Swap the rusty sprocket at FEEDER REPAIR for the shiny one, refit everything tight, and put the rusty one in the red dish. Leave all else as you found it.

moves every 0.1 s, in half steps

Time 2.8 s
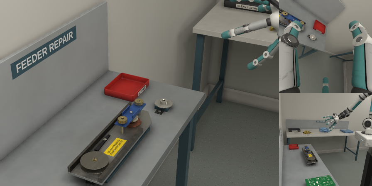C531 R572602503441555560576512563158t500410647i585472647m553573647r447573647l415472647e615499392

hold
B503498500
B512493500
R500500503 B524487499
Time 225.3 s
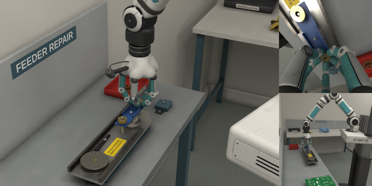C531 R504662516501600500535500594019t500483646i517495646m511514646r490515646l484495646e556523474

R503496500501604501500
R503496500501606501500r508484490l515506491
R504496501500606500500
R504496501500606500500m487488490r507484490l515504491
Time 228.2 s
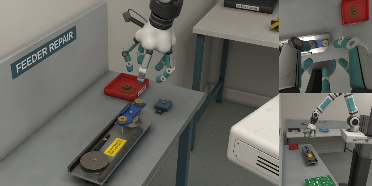C531 R509635512477595519597521511070t500457647i541487646m526535646r475534647l459487646e578504455

R522474485524460509500
R512488493516476504500
R504496498506492503500
hold
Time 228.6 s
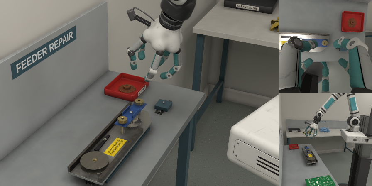C531 R511632510470592524593523528070t500457647i541487646m526535646r475534647l459487646e585502450

hold
hold
hold
hold
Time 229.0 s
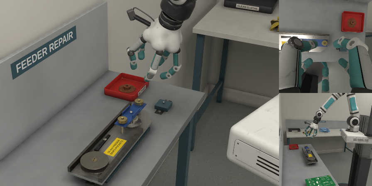C531 R511632510471592524593523528070t500457647i541487646m526535646r475534647l459487646e585502450

hold
hold
hold
hold
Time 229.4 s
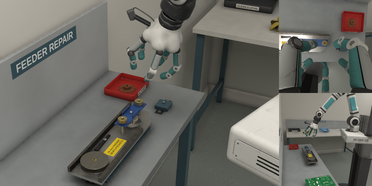C531 R511632510471592524593523528070t500457647i541487646m526535646r475534647l459487646e585502450

done
